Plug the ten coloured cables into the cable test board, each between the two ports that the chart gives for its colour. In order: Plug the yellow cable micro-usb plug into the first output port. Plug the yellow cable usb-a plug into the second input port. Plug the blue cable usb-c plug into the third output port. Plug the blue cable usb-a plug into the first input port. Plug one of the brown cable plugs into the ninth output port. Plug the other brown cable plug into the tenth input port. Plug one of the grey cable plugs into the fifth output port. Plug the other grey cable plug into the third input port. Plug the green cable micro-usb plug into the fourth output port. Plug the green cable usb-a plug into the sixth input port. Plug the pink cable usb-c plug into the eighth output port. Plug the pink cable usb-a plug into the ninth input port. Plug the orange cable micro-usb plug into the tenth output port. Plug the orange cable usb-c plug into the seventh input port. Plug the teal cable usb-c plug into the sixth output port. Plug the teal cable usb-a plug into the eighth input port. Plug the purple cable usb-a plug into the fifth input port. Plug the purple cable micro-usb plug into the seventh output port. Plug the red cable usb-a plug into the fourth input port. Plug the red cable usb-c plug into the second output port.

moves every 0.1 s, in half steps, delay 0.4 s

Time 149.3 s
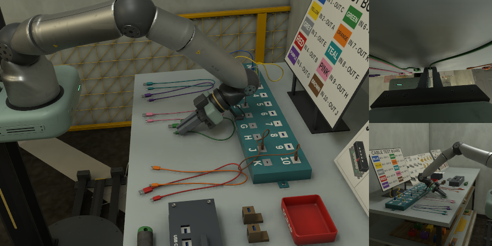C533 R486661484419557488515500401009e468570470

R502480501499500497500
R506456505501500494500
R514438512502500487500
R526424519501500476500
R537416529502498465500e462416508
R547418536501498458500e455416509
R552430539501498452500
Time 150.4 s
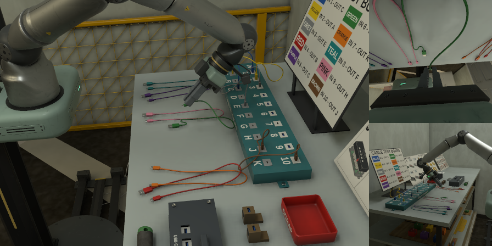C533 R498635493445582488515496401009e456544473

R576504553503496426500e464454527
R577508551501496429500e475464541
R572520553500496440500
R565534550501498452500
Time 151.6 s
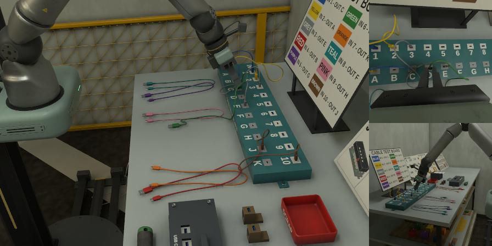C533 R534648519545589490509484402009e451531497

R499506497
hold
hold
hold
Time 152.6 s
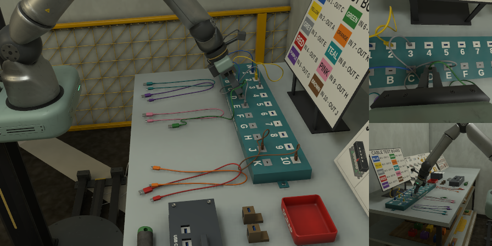C533 R534651519546588491509485402009e452532498

R506502501e506506496
R501502503500500496500e500500509
R500502504500500491500
R499502506503500488500
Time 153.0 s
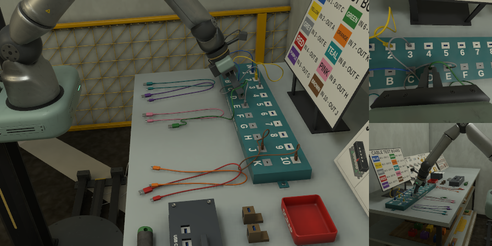C533 R535651519546588491509485402009e453533497

R496504507509498487500
R496504507512498486500
R496508505514498485500e503504462
R496508503518498486500
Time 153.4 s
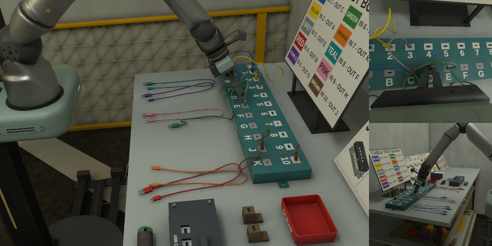C533 R535651519549586490508484402009e452532501

R497508501519498494500
R498510499515500501500
R500514500509500504500
R500518500502500505500
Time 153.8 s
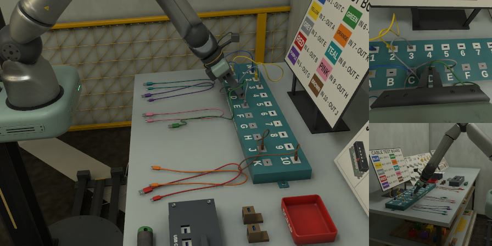C533 R535651519561580499507493401009e452532494

R500520500499500506500
R502522501
hold
hold
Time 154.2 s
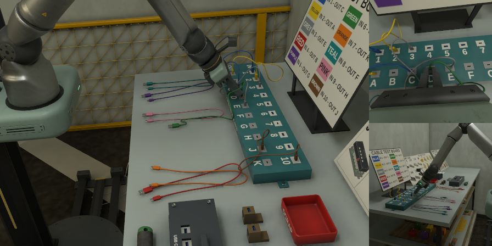C533 R535652519561579504507500400009e452533489

hold
hold
hold
R500512500
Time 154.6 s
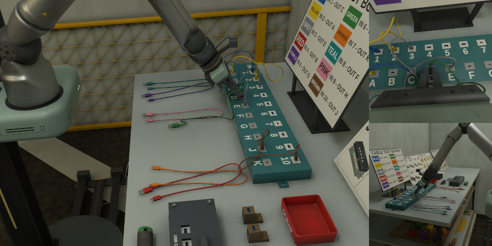C533 R535652519560580504507500400009e453533489

R500508500501500503500
R500502500500500500500
R500498500501500498500
R500496500
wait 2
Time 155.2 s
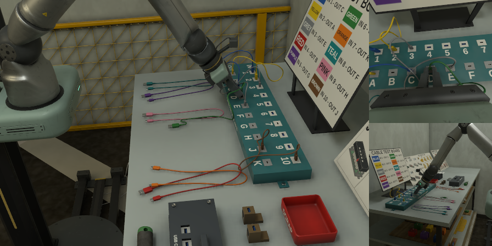C533 R535652519560580504508500400009e452533489

hold
hold
R500498500500500500513
R500500500
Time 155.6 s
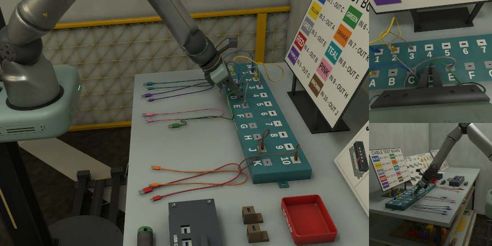C533 R535652519560580505508500400009e452533489

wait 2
R498494499
R494484499498500499500
R489470499494502499500
R486460497491502500500
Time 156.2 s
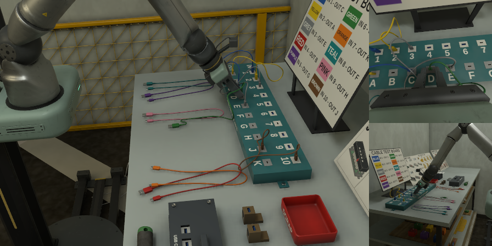C533 R535652519560580504508500400022e452533489

R484456497489502504500e459456565
R486454493489504508500e458458577
R489454495487506509500e462468555
R493462492485506513500e475480519
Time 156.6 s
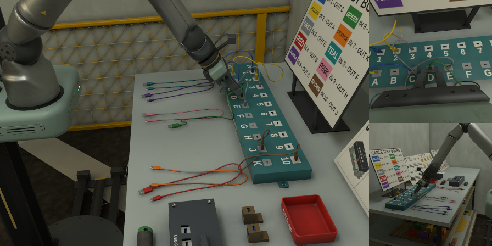C533 R533646519560580501507496400022e448528493

R492472489487506518500e490492493
R491474491488506521500e495496482
R490474493486504520500e498500486
R487470489482506531500e509508482
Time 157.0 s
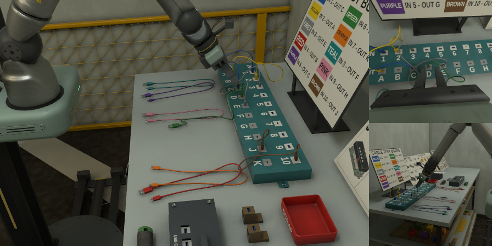C533 R530637517555583491504487401022e440521504

R483466485482508549500
R481476484491508560500
R479492488504508564500
R479504492514508567500
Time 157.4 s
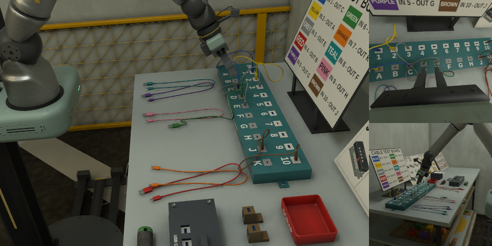C533 R528631515542589481503478403022e440521500

R479510492520508568500
R479512492521506562500
R482510491518506554500
R487508494513506542500
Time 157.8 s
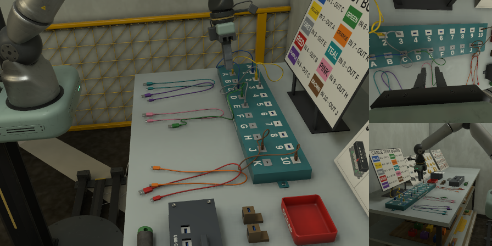C533 R523627512492597479508480402022e452532495

R493506496508504529500
R495502497504502515500
hold
hold
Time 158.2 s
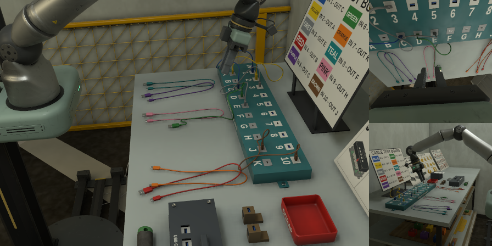C533 R520629511453588494509497400022e464549491

R490510493500500504508
R477520484500500509500
R458536473498500513500e498504472
R440550464497500519500
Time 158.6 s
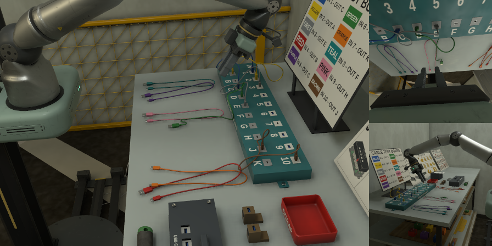C533 R519629511447585496508500400022e466553491

R428562456497500523500
R426566455498500526500
R431562455499500524500
R441554462499500520500
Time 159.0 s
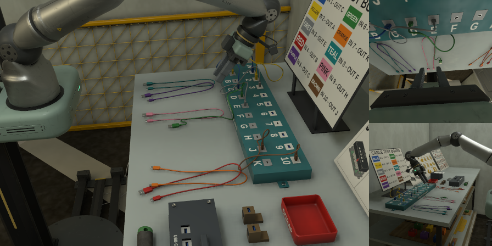C533 R512635506441581495508500400030e466554486

R458540473498500513500
R474524485498500508500
R490510493500500504500
hold
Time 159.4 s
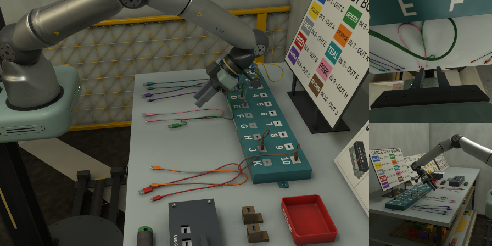C533 R495650496426567494508500400030e467559480

R500500500
hold
hold
hold
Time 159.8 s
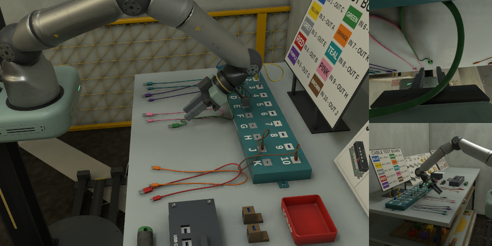C533 R492653494424564494508500400030e467561479

R491504500498498504500
R479510498499498506500
R468518498499496511500
R464524496499496511500
R474526498498498508500
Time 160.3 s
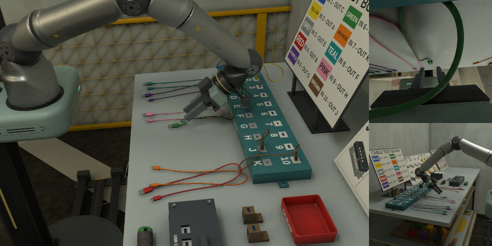C533 R491654494423563493509500400030e468561479

R487522500500498504500e505518494
R496516500
R500510500500500500500
hold
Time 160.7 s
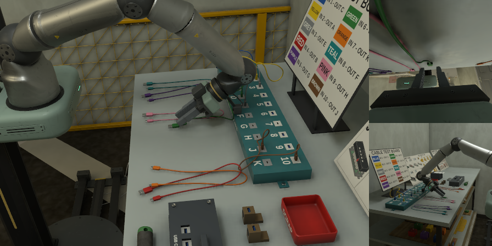C533 R485658493419558491511500401030e468563479

hold
hold
R500502500500500500470
hold
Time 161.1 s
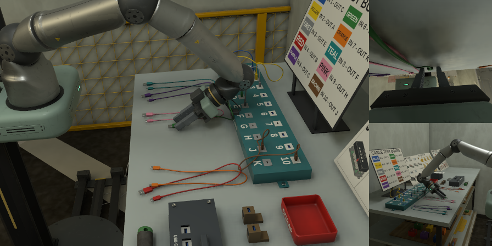C533 R484661493419557491511500401030e469565478

hold
hold
hold
hold
R498492499500500500505
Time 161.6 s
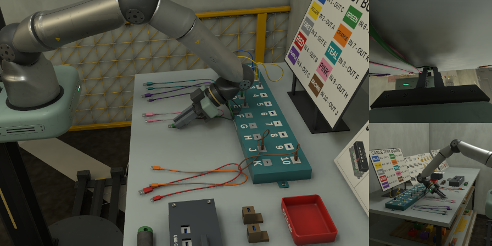C533 R484661493418557491511500401014e469565479

R501480498498502499500
R503462499491506496500
R507452499485512490500
R513448500470524483500
R519450498458536477500
R523452498452544474500
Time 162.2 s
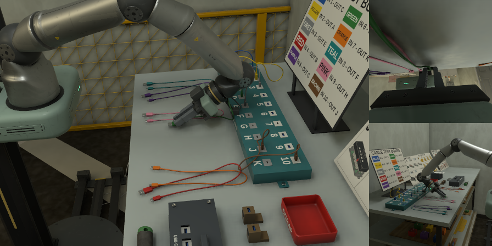C533 R484655493420559491508495400014e468562479

R525456499453548473500
R525462499453550473500e471448519
R523470498456552472500
R521484497459554471500
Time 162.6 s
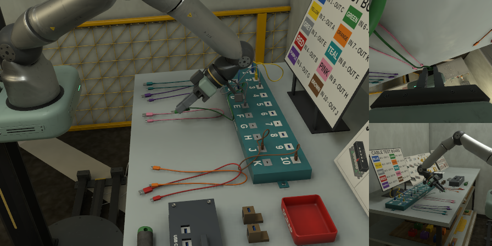C533 R489644493429570492477466409014e462548483

R523496498460556472500
R523500498464558473500
R521502497466560474500
R522502500468562473500
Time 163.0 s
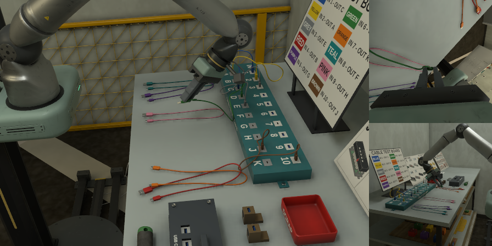C533 R493639492440580493441451436014e456538488

R522504500471564472500
R523504498476564472500
R523502498477566473500
R523502498479568474500e483482512
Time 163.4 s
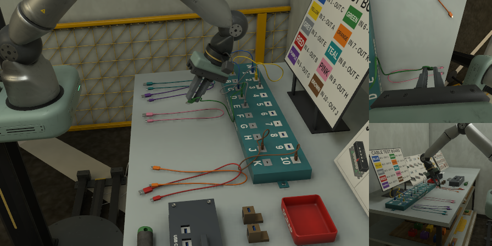C533 R499640492457590495410457490014e453533493

R523500498483568476500
R521500497487568476500
R522502500488568474500
R523502498492570476500
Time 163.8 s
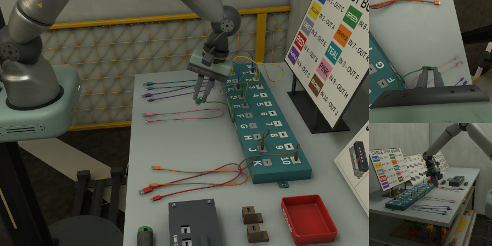C533 R504640492474597497412477542014e449528497

R526500497496570476500
R530502497498570477500
R534506499500568478500
R537518498502554483500
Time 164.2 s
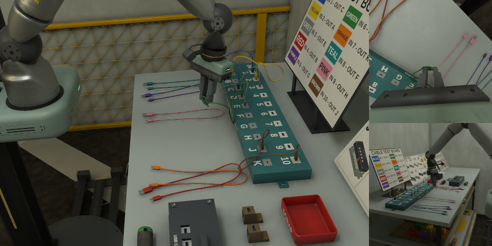C533 R508640491489599499438494578014e445525500

R538530496503538488500
R536540500502522492500e531530513
R530542502
R525532503501502498500
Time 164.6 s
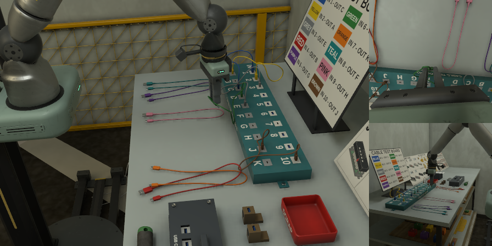C533 R517643491506600501485500599014e445525504

R521518502
R517504502500500500500
R514496503
R515494501
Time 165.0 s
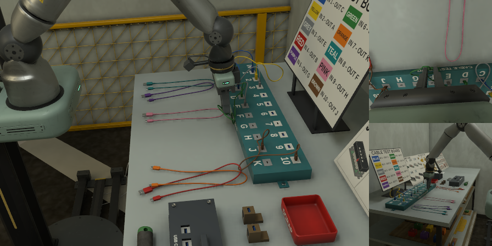C533 R523651491509600501493499600014e452531505

R518492500499500497505
R520494501
R517496502
R513498500
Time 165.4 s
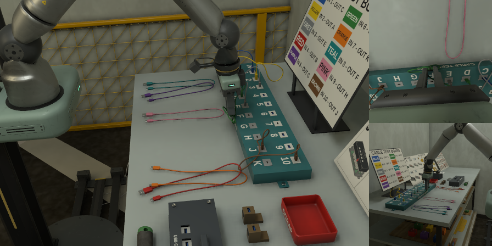C533 R525650491507600501492499600015e454533506

R511498501
hold
hold
hold
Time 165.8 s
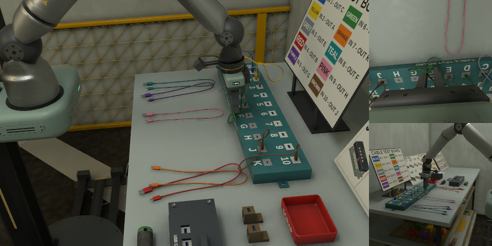C533 R528650491508600501493500600014e455534506

R500496500501500498490
R498490499
R498476499
R498460499
R502438501
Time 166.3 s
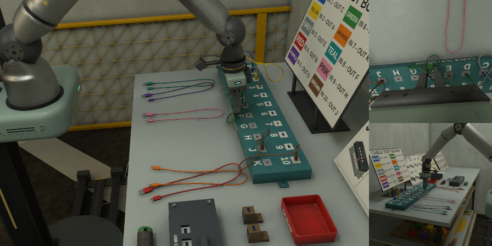C533 R529649491508600501493500600014e455534506

R511424501
R534434503496500498500
R560454505494500495500
R583480507491500491500
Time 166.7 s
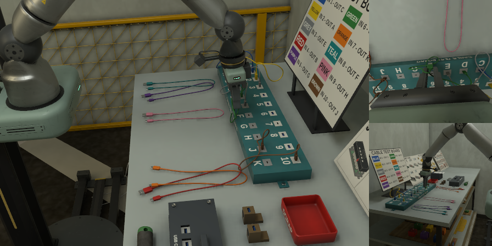C533 R529643491509600501493500600014e451530506

R596500505490500488500
R592516498492500489500
R578526491493500492500
R550538480495500493500
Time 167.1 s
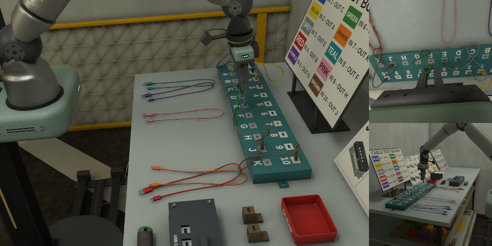C533 R538630492512599498493503600014e453533509

R524552478
R507552490
R502546510
R498534521e507514521
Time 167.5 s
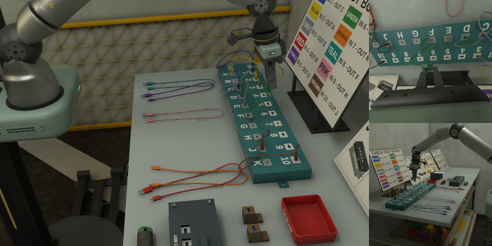C533 R557635491518598491493510599014e463546510

R497524521
R497516516
R498512508
R500508504
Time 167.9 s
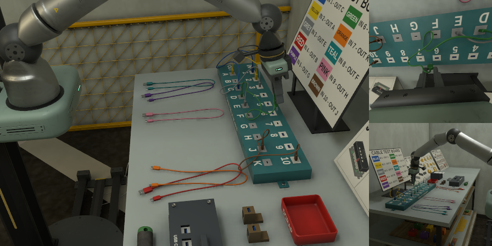C533 R558644491519598492493510599014e465551511

R501506503
hold
hold
hold
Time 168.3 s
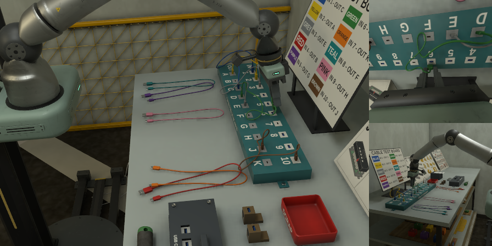C533 R558648494519598491493510599014e466552513

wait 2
R497502501501500498500
R493502501e494492508
R491502500501498498500e494494513
R494500499e495496511
R494500499
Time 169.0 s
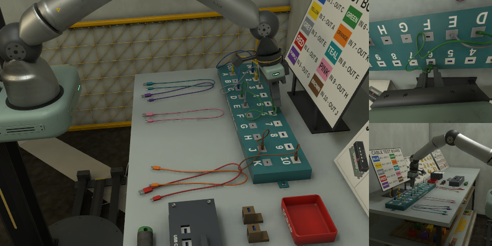C533 R557648494520598492493510599014e466551513

R496502500
R496502503499502506500
R500502504499502511500
R503504508501500512500
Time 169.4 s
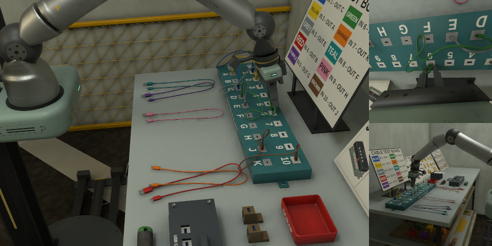C533 R556648494522597492493510599014e465550515

R505504507503500513500
R506504505508500515500
R505506504511500514500
R504506502512500508500
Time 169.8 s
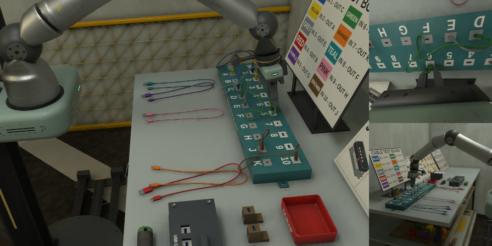C533 R556648494515599492493510599014e466553515

R503506499513500502500
R503510499
R503514499
R502514501
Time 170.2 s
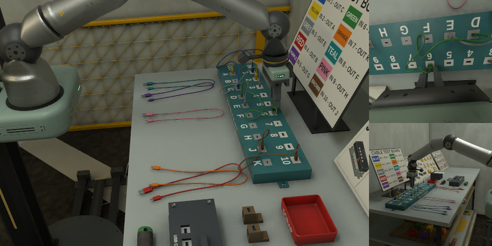C533 R557649494506600498492503600014e470560511

hold
R502510501
hold
hold
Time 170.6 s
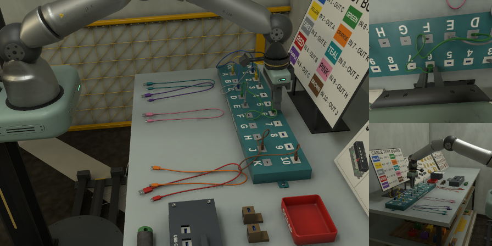C533 R557650494506600500492500600014e470560509

R502514501501500498500
R502518501
R502524501
R502528501
R502528501501500498500
R500530500
hold
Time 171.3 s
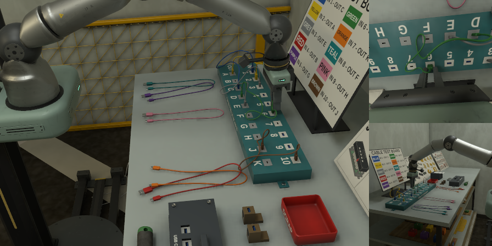C533 R557651494506600501492500600014e470561509

hold
hold
hold
hold
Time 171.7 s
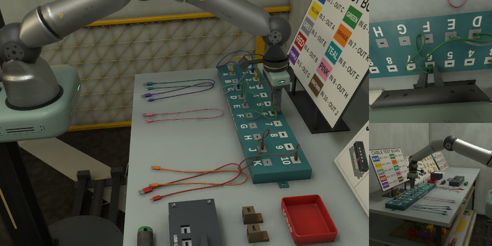C533 R557651494507600501492500600014e470561509

R500522500
R500514500
R500504500499500502500
R502498501
R500496500
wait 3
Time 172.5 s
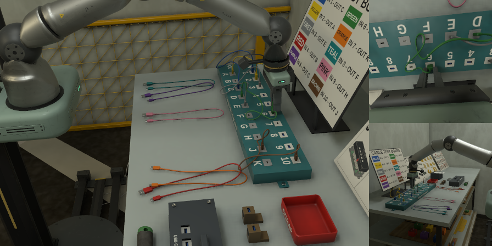C533 R557651494506600501492500600014e470561509

hold
R500498500500500500516
hold
R500500500
hold
R500494500
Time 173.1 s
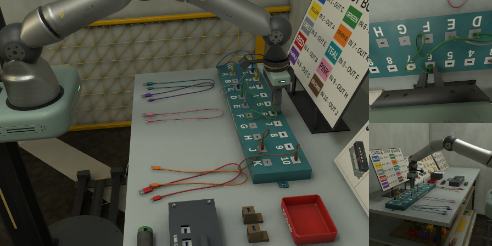C533 R557651494506600500492500600014e470560509

R500482500
R498464499
R496450500502498501500
R488444501501490503500
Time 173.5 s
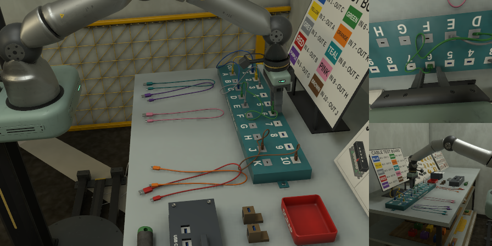C533 R557651494506600501492500600030e470560509

R479448501499478506500
R464456505497462512500
R451464505498448517500
R441470507501436521500
